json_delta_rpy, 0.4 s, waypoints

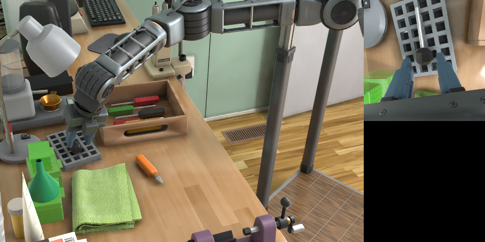R 976 -323 67, 1 -37 -93, -93 34 -15, 38. Camera 1602 559 878, -62 -53 -58, -66 75 3

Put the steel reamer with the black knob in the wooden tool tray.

{"arm": {"position": {"x": 0.2, "y": -10.3, "z": -25.8}}}
